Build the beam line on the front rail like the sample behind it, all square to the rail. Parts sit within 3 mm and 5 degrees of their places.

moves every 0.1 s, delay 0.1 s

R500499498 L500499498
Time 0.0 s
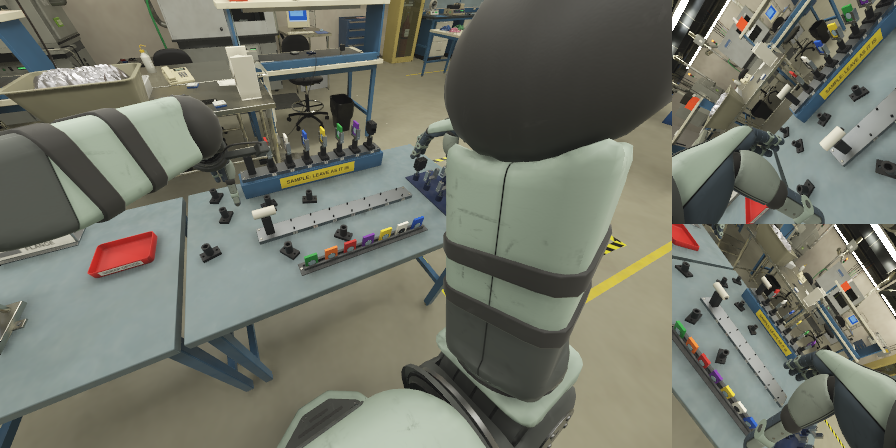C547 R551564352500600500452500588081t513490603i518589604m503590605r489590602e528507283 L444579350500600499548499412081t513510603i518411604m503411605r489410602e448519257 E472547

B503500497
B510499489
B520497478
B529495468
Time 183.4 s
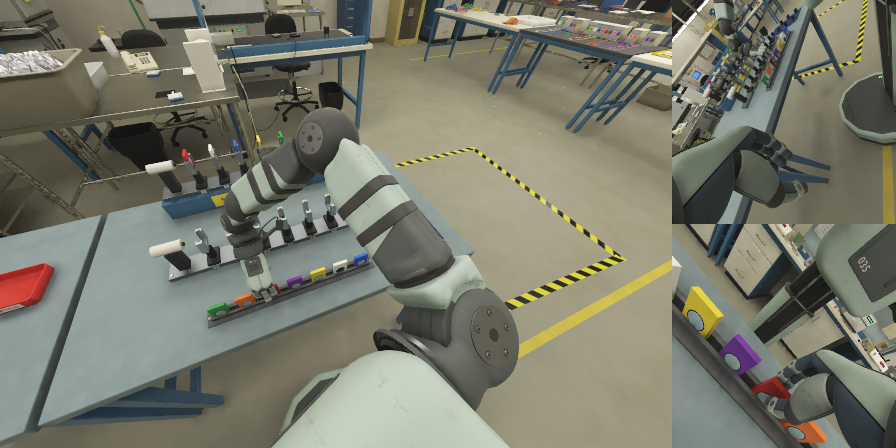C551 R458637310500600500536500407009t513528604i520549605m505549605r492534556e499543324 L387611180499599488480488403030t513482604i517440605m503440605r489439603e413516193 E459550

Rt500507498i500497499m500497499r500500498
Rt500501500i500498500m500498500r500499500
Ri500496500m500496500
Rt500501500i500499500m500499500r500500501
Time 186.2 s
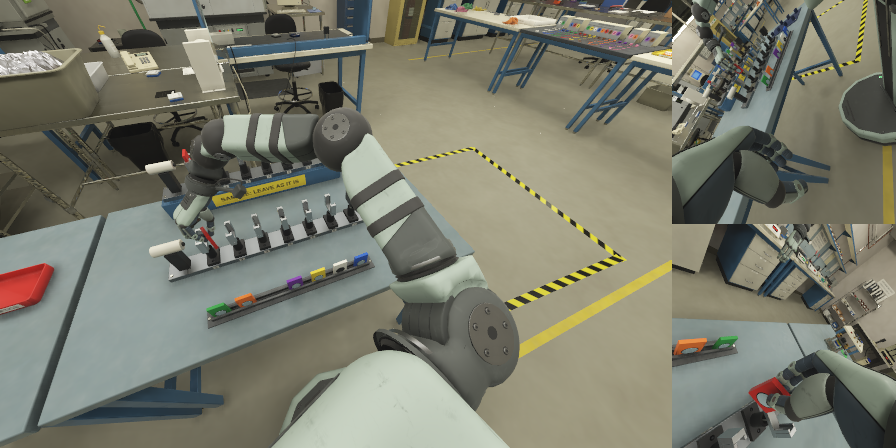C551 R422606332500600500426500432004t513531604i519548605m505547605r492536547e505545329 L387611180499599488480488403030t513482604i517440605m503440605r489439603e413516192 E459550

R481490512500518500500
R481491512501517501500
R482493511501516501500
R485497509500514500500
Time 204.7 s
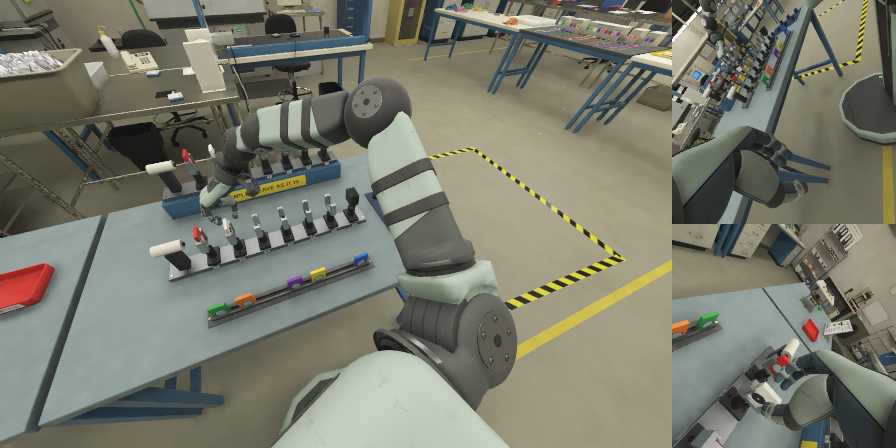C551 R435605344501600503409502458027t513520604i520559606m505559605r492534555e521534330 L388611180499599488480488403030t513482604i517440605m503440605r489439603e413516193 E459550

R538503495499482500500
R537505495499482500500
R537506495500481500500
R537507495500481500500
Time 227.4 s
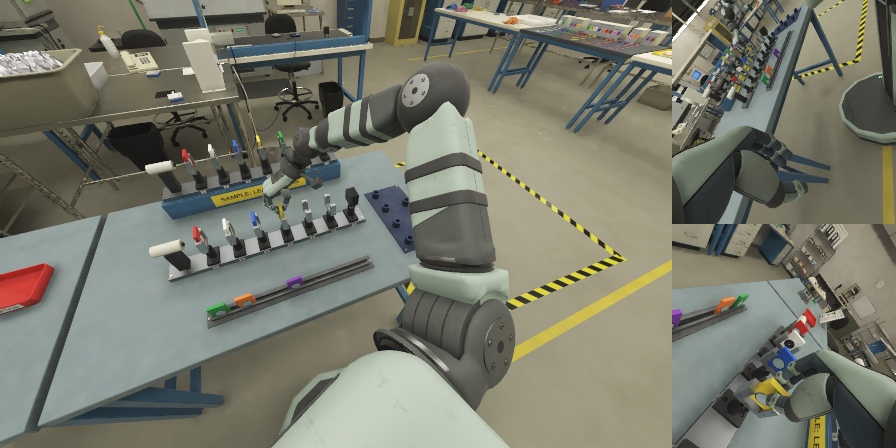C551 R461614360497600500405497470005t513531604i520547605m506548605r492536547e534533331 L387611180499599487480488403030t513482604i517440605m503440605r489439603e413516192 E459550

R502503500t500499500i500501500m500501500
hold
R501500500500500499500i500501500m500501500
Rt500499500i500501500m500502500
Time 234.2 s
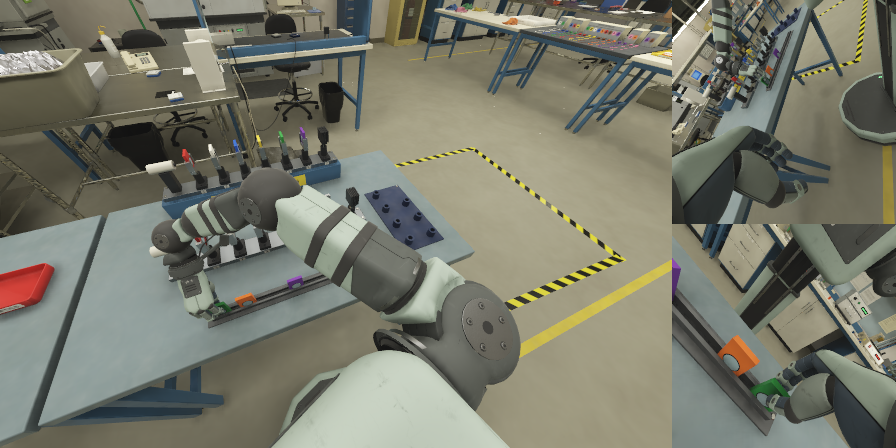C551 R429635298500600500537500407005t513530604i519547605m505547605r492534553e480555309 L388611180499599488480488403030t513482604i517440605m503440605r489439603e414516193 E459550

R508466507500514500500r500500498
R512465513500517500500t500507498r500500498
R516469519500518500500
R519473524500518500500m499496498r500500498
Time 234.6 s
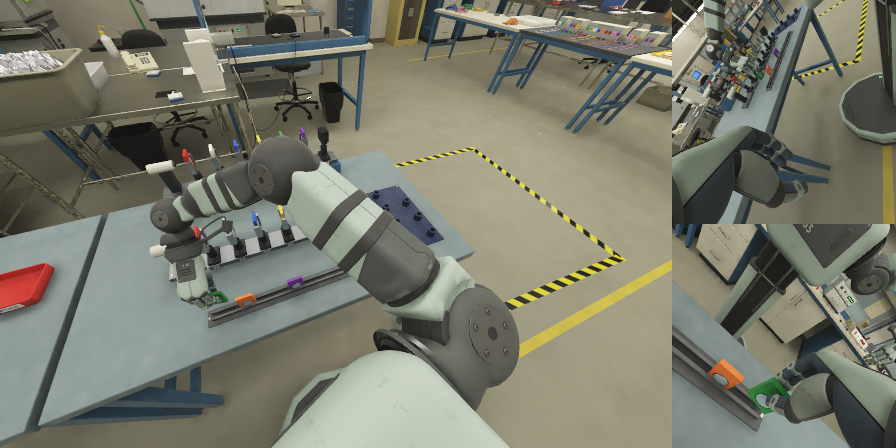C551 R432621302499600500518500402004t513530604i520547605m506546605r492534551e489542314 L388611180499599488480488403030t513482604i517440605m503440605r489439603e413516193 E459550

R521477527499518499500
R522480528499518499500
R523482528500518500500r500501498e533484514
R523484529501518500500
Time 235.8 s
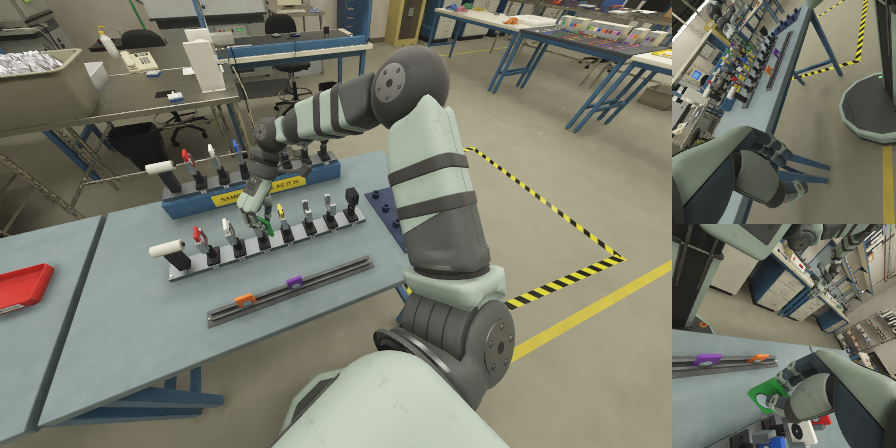C551 R460602340500600499440500420004t513530604i520547605m505546605r492536547e528526325 L387611180499599488480488403030t513482604i517440605m503440605r489439603e413516192 E459550

R524492531500518500500
R525493531500518500500
R525495531500518500500
R524498531501518500500
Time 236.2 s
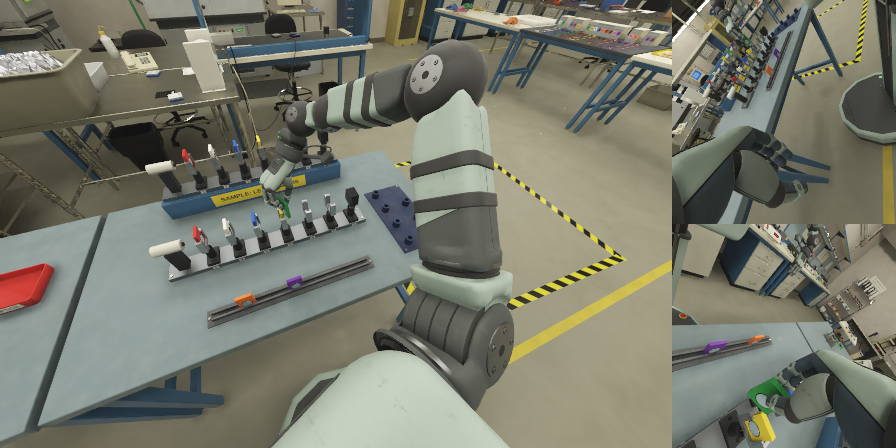C551 R470599354500600500421500439004t513530604i520547605m505546605r492536547e538526326 L387611180499599488480488403030t513482604i517440605m503440605r489439603e413516192 E459550

R523501530501517500500
R519506524500515499500
R513512516500512499500
R507512507
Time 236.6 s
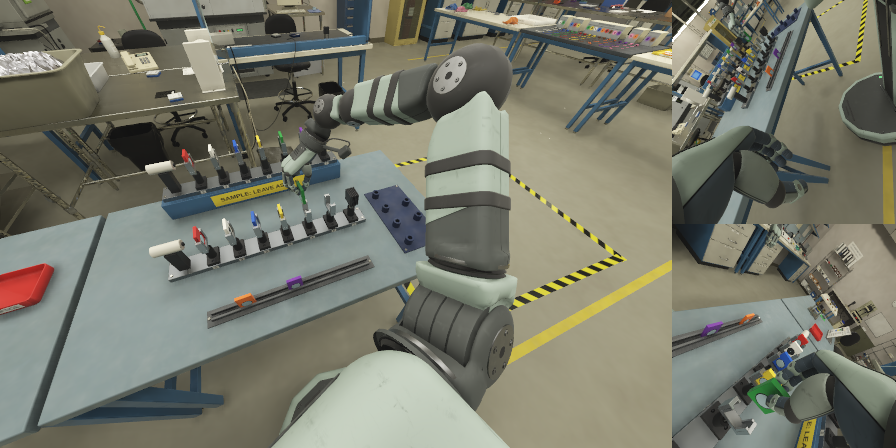C551 R478600366500600499409500459004t513530604i520547605m505546605r492536547e543528327 L387611180499599488480488403030t513482604i517440605m503440605r489439603e413516192 E459550

R503508501500502500500
R501505499
R500504499
hold
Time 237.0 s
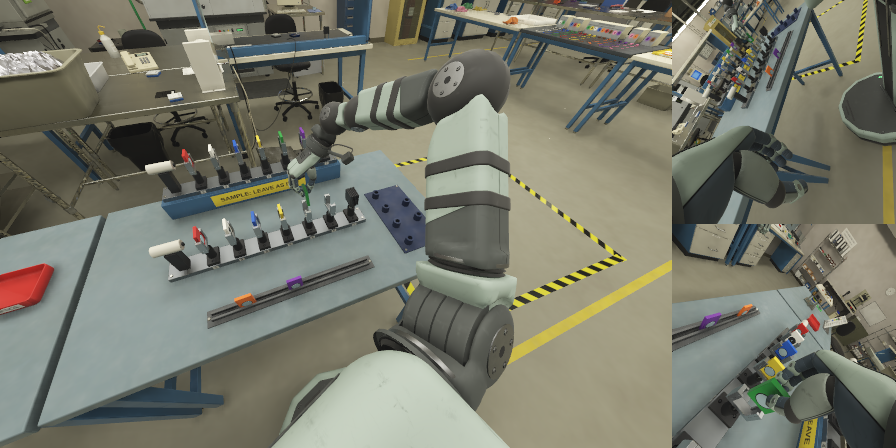C551 R479604367500600500407500463004t513530604i520547605m505546605r492536547e543529328 L387611180499599487480488403030t513482604i517440605m503440605r489439603e413516192 E459550

R501501499
hold
hold
hold
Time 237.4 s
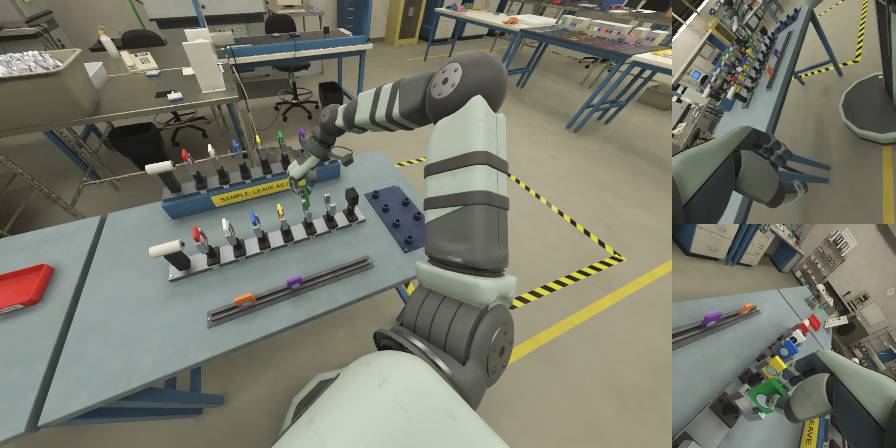C551 R479605367500600500407500462004t513530604i520547605m505546605r492536547e543529328 L387611180499599487480488403030t513482604i517440605m503440605r489439603e413516192 E459550

hold
R500501500499501502500
R500503500498501504500
R501504500498501504500
R501504500
R501506500e503507504
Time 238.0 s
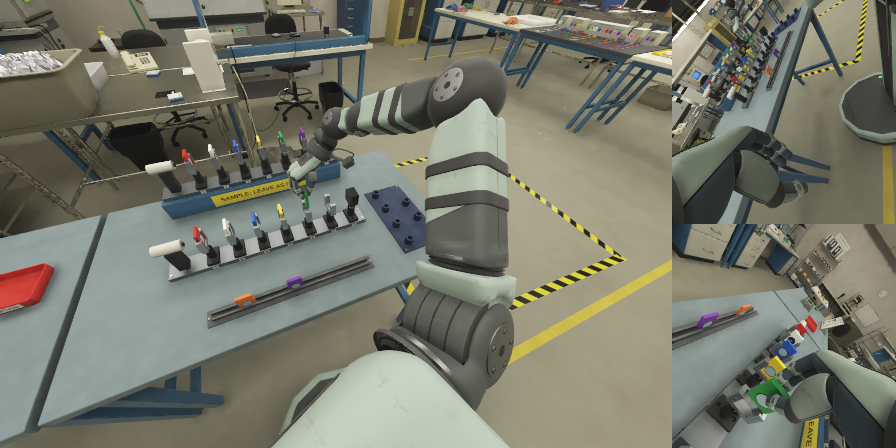C551 R479606367496600497407495464004t513530604i520547605m505546605r492536547e545531330 L387611180499599487480488403030t513482604i517440605m503440605r489439603e413516192 E459550

R501507499e502507504
R501505499e499504503
hold
R501500499
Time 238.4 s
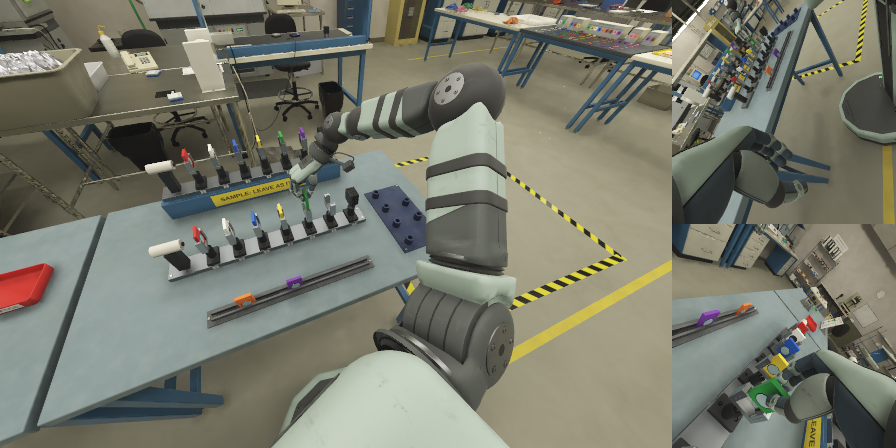C551 R479608367496600497407495464004t513530604i520547605m505546605r492536547e546533331 L387610180499599487480488403030t513482604i517440605m503440605r489439603e413516192 E459550

hold
Rt500507498i499496498
hold
hold
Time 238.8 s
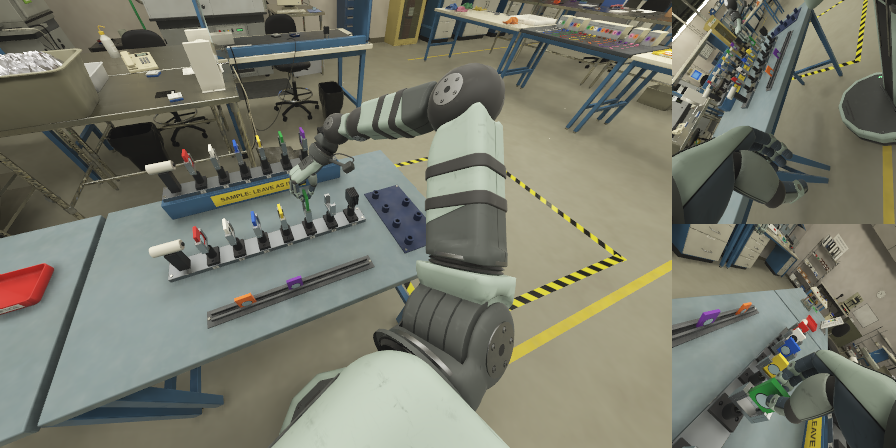C551 R479609367496600497407495464004t513529604i520546605m505546605r492536547e546532331 L387611180499599488480488403030t513482604i517440605m503440605r489439603e413516192 E459550

R501507499499498500500
R500515498499497500500
R500517498499497500500
R501512499t500505499i499497499m500497499
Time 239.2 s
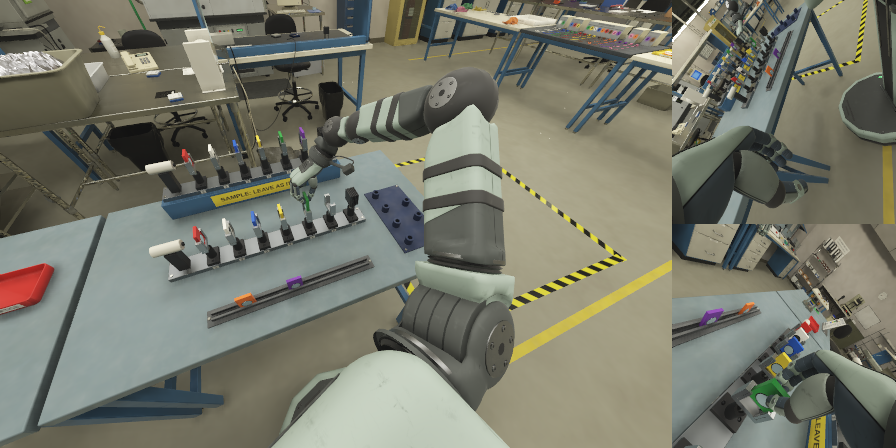C551 R479613367496600496408495461004t513529604i520546605m505546605r492536547e544535333 L387611180499599488480488403030t513482604i517440605m503440605r489439603e413516192 E459550

R501507499t500502500i500499500m500499500
R501503499t500499500i500501500m500501500
hold
Ri500501500m500501500
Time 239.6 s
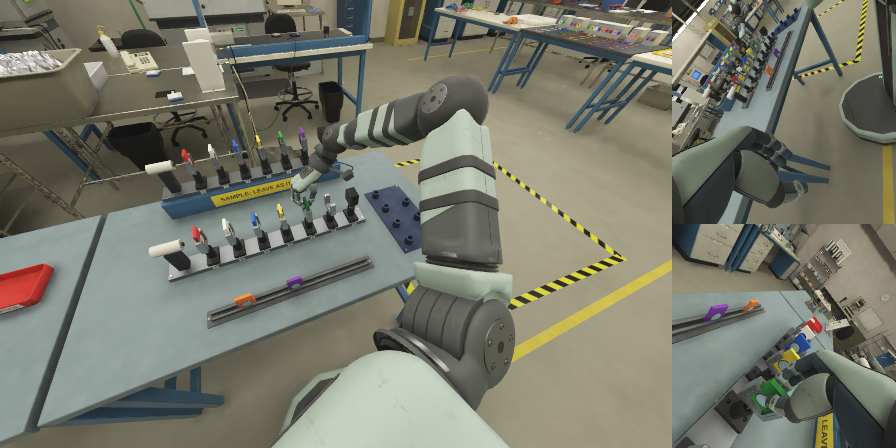C551 R479616367496600496408495460007t513528605i520547605m505547605r492536547e544536333 L387611180499599487480488403030t513482604i517440605m503440605r489439603e413516192 E459550

Rt500499500i500501500m500501500
Rt500497500i500503500m500503500
Rt500494500i500507500m500508500r500499502
Ri500507500m500508500r500498505
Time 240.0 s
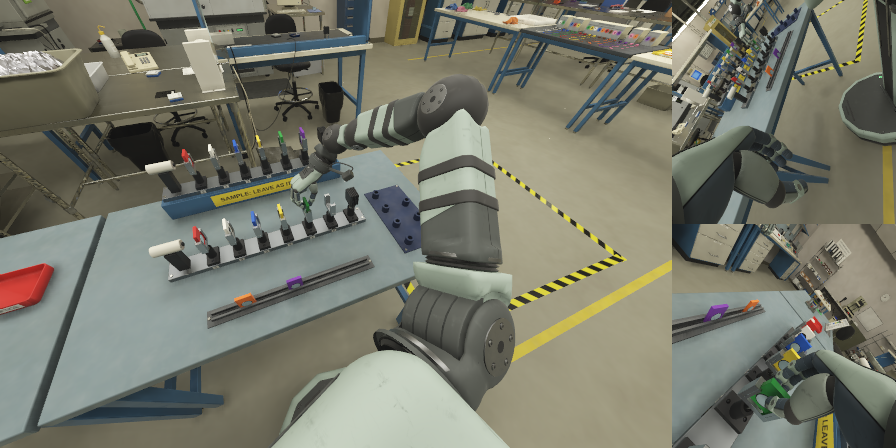C551 R479616367496600496408495460011t513526604i520549605m505549605r492536547e544536333 L387611180499599488480488403030t513482604i517440605m503440605r489439603e413516192 E459550

Rt500497500r500498507
Ri500503501
Rr500500504
hold
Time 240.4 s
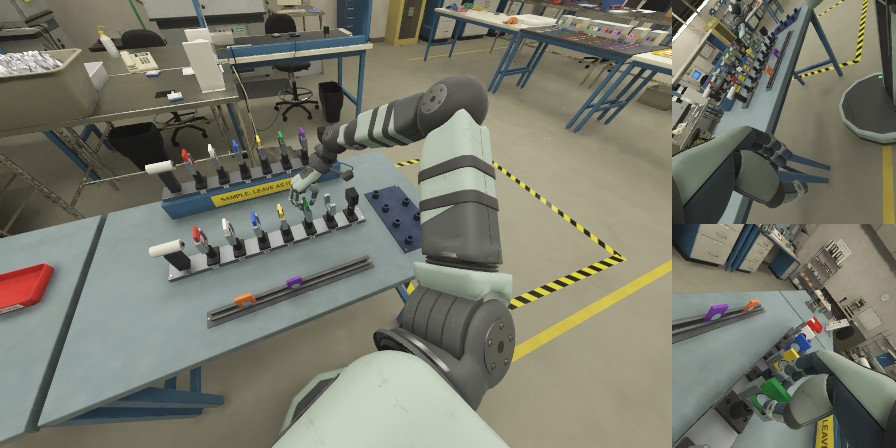C551 R479616367496600496408495460021t512522604i520556605m505556605r492534554e544536333 L387611180499599487480488403030t513482604i517440605m503440605r489439603e413516192 E459550

hold
hold
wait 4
R501491499t500498500i500503500m500503500
R501482499
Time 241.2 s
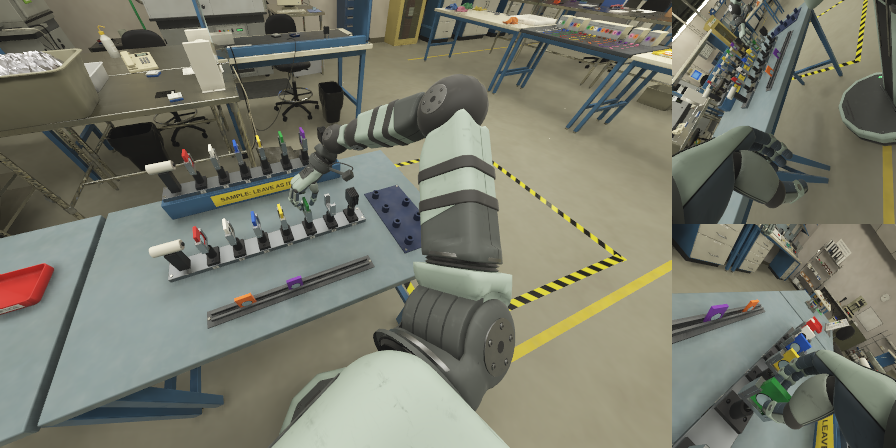C551 R479616367496600496408495460022t513522604i520556606m505556605r492534555e544536333 L387611180499599487480488403030t513482604i517440605m503440605r489439603e413516192 E459550

R501476497500496500500t500498500
R501476494500491500500
R499483487501486500500
R498492480501483501500
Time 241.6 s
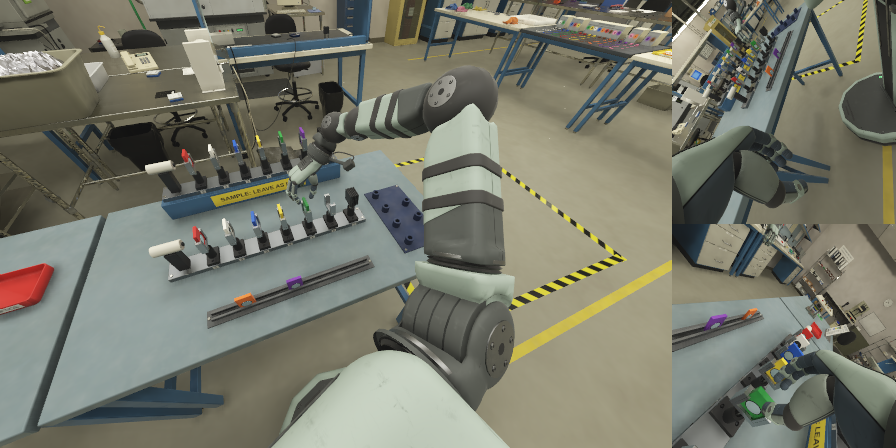C551 R479606365496600496412495453027t512520604i520559606m505559605r492534555e544532331 L387611180499599488480488403030t513482604i517440605m503440605r489439603e413516192 E459550

R498500477500482500500
R498503477500482500500
R499506476500482500500
R499507476501482501500
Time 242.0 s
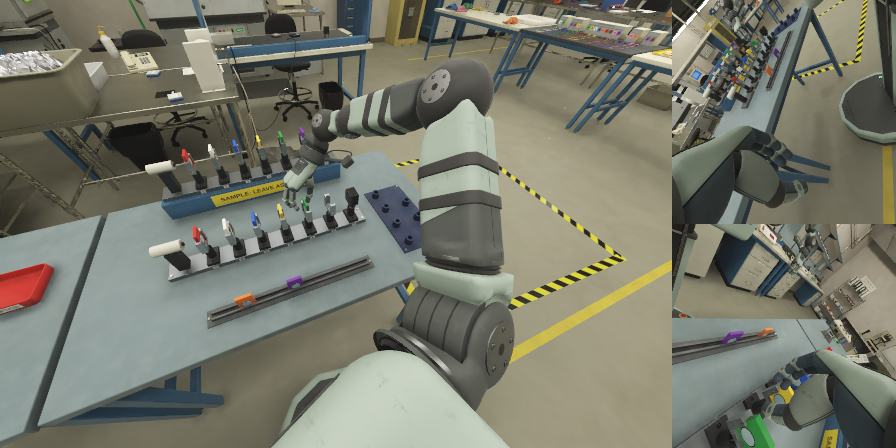C551 R477606355497600496428495431027t512520604i520559606m505559605r492534555e539530329 L387611180499599487480488403030t513482604i517440605m503440605r489439603e413516192 E459550

R499508478501482501500
R499508478501482500500
R499509478500482500500
R499509478500482500500
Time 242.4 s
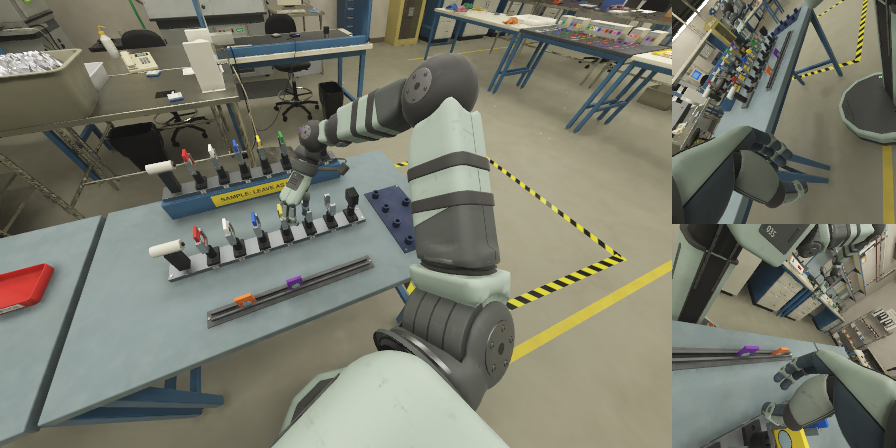C551 R477610346498600497449496414027t512520604i520559606m505559605r492534555e532529328 L387611180499599487480488403030t513482604i517440605m503440605r489439603e413516192 E459550

R499510478500482500500
R499510478501483500500
R499510479501483501500
R499510478501482501500
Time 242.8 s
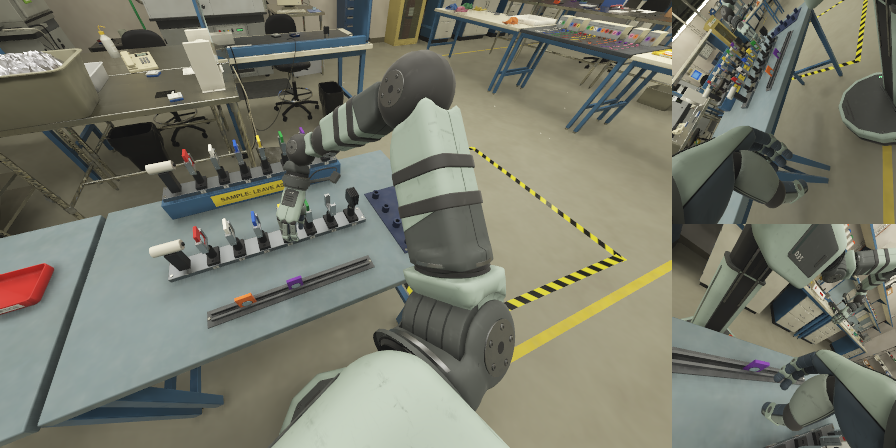C551 R476615337499600497473497404027t512520604i520559606m505559605r492534555e524528325 L387611180499599487480488403030t513482604i517440605m503440605r489439603e413516192 E459550

R499510479501482500500
R499510479500482500500
R499510479500482500500
R499511479501482500500
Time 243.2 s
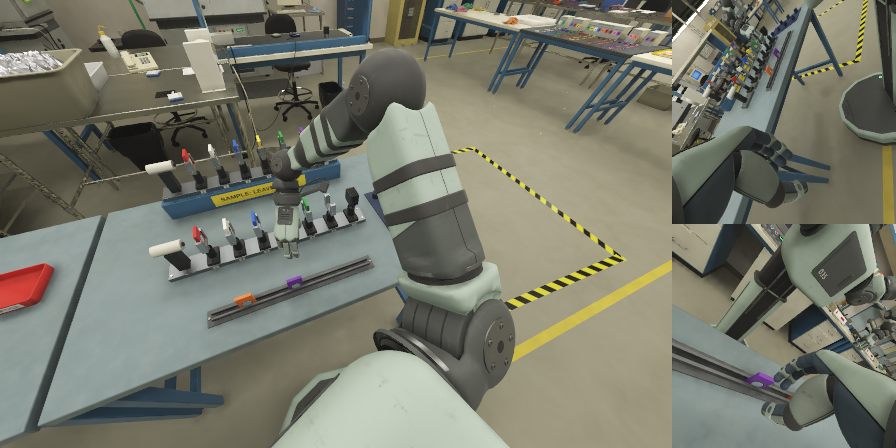C551 R475619329499600498497498400027t512520604i520559606m505559605r492534555e516527322 L387611180499599488480488403030t513482604i517440605m503440605r489439603e413516192 E459550

R499511479501482500500
R499511480500483500500
R500513483500484501500
R500512486501486501500
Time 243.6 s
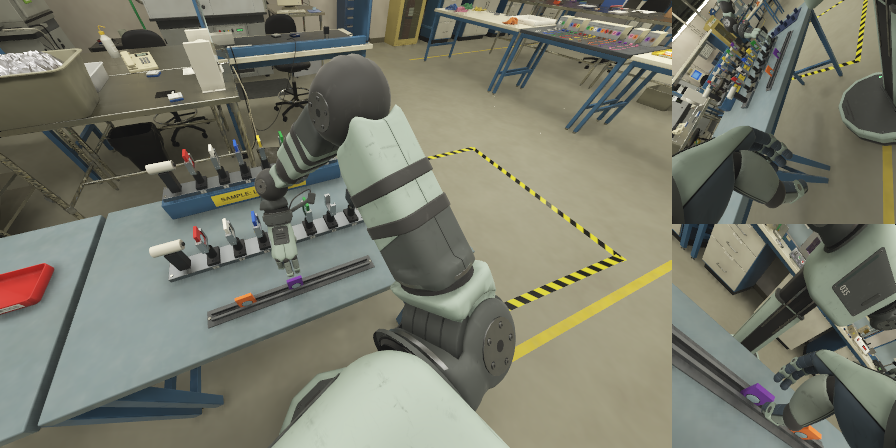C551 R474625319500600499526499404027t512520604i520559606m505559605r492534555e502527314 L387611180499599488480488403030t513482604i517440605m503440605r489439603e413516193 E459550

R501508492501491500500
R501503497500496500500
hold
hold
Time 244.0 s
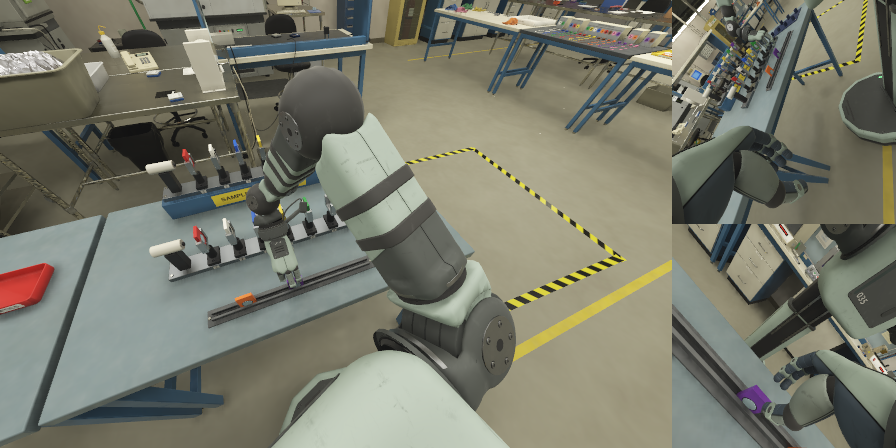C551 R474628316500600500537500407027t512520604i520559606m505559605r492534555e499528311 L387611180499599488480488403030t513482604i517440605m503440605r489439603e413516193 E459550

hold
hold
R502507500
R502514501501501500500t500502500i500497500m500498500
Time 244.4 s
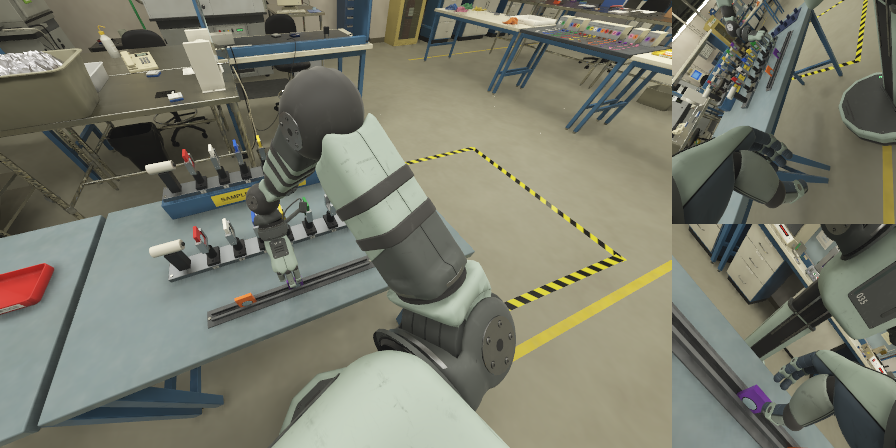C551 R473628316500600500537500407027t512520604i520559606m505559605r492534555e498529312 L387611180499599488480488403030t513482604i517440605m503440605r489439603e413516193 E459550

R502517501t500505500i500494500m500495500
R501515500t500505500m500495500
R501513499t500501500i500498500m500499500
R501509499t501505499i499496499m500498499r500500499
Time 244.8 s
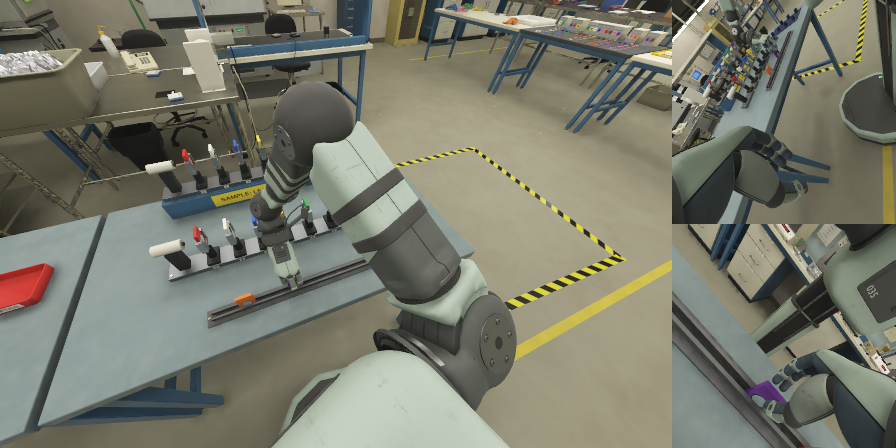C551 R474635317500600500536500407018t513524604i520554606m505555605r492534555e495533313 L387611180499599488480488403030t513482604i517440605m503440605r489439603e413516192 E459550

R502505500t500501500i500497500m500498500r500500501
R501502500t500504500i500495500m500495500
Rr500500501
Rt500504500m500496500
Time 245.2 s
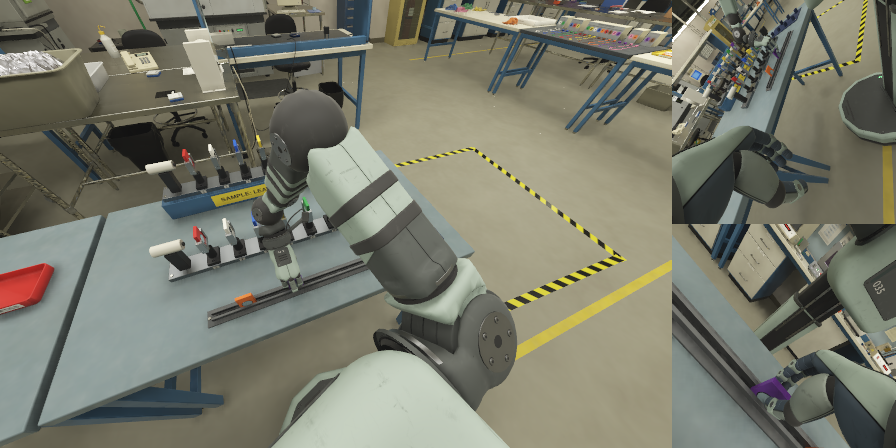C551 R474637317500600500536500407012t513527604i520550606m505552605r492534556e494534313 L387611180499599488480488403030t513482604i517440605m503440605r489439603e413516193 E459550

Rt500503499i500497499m500498499r500500499
Rt500500501i500500499m500499500r500500499
Rt500503500i500499500m500498500
Rt500499500m500496500
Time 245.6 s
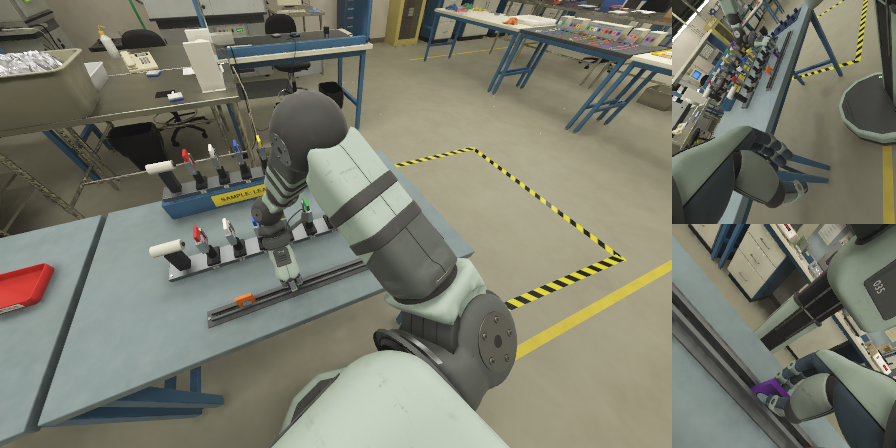C551 R473637317500600500536500407008t513529605i520548605m505549605r492534555e494534313 L387611180499599488480488403030t513482604i517440605m503440605r489439603e413516193 E459550

Ri500501500m500495500r500500501
Rt500504499i499499499m500499499
Rt501510498i499497499m500499499r500500499
Rt501512497i499496499r500500497
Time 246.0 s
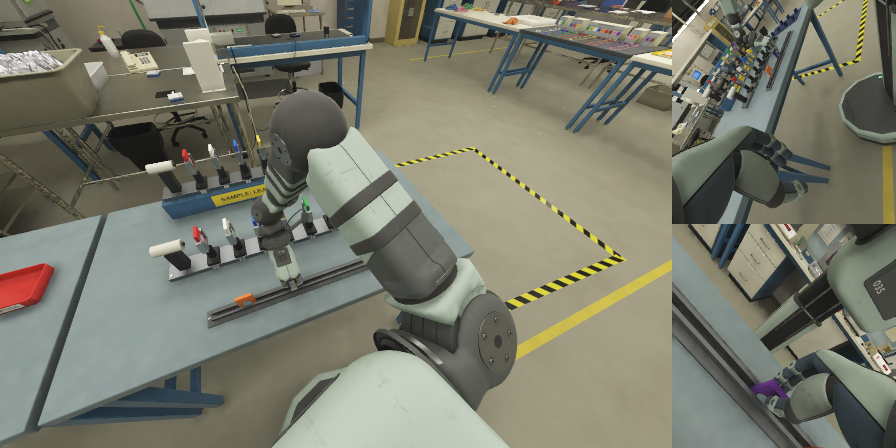C551 R473637317500600500536500407006t513529604i520548605m505547605r492534556e494534313 L387611180499599488480488403030t513482604i517440605m503440605r489439603e413516193 E459550

R502498500t500509497m500497498
R502492500i499495499m499496498r500500498
R502484501500501500500t500507498m499495498r500500498
R503479505500507500500r500500498e519488506
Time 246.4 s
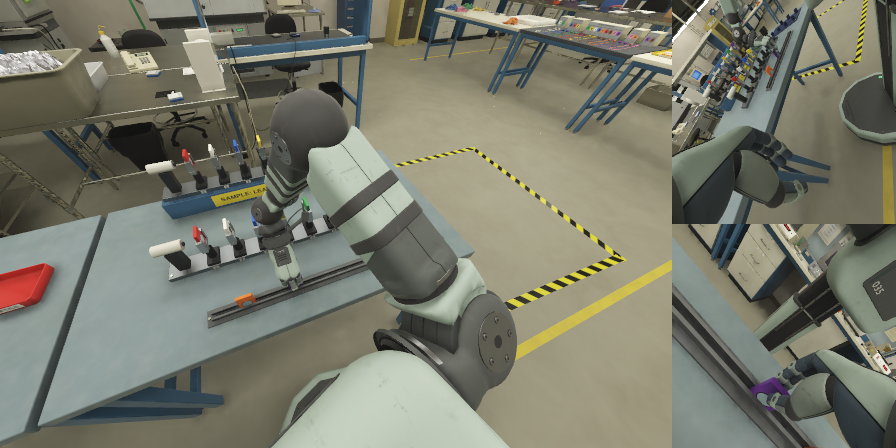C551 R474635317500600500536500407004t513531604i519548606m505548605r492534552e496532312 L387611180499599488480488403030t513482604i517440605m503440605r489439603e413516192 E459550

R506478510500513500500
R509480516500516500500i500496498m500496498r500500498
R510482520500517500500
R510484522500518500500
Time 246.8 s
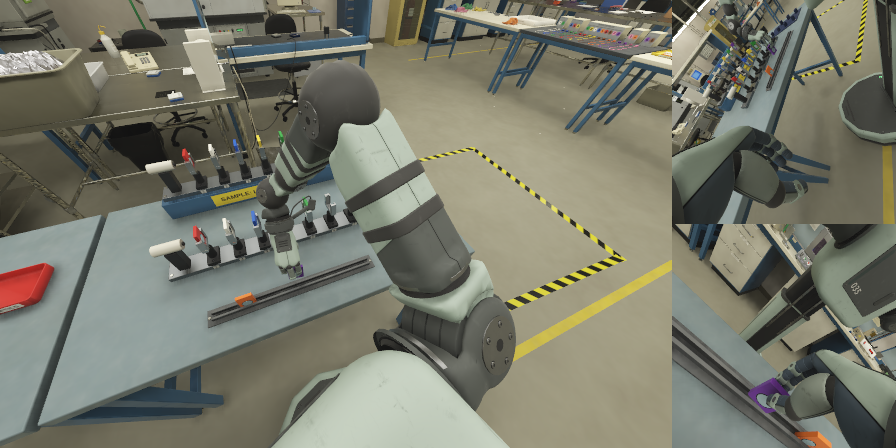C551 R476626322500600500518500402004t512531604i520547605m505548605r492534550e508527317 L387610180499599488480488403030t513482604i517440605m503440605r489439603e413516193 E459550

R510485522500518500500r500501498
R510486522500518500500
R510487522500518500500
R511487523500518500500
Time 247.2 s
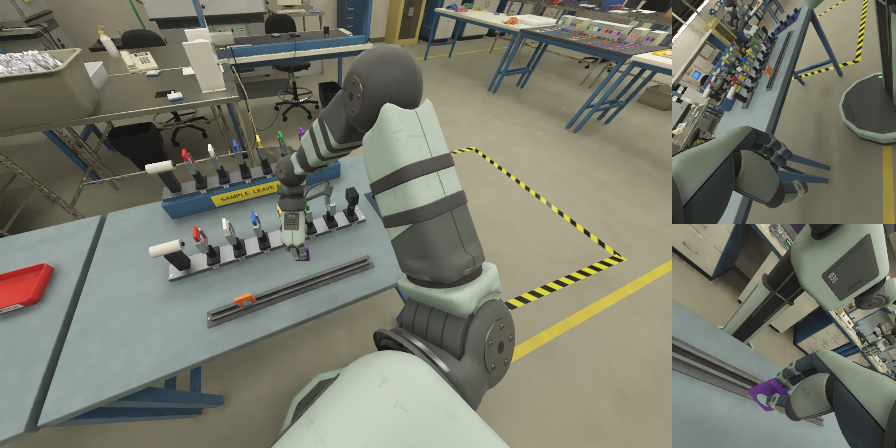C551 R480620331500600500491500400004t512531604i520547605m505548605r492535548e520525322 L387611180499599488480488403030t513482604i517440605m503440605r489439603e413516192 E459550

R511487523500517500500r500501499
R511488523500518500500
R510488523500518500500
R510488523500518500500
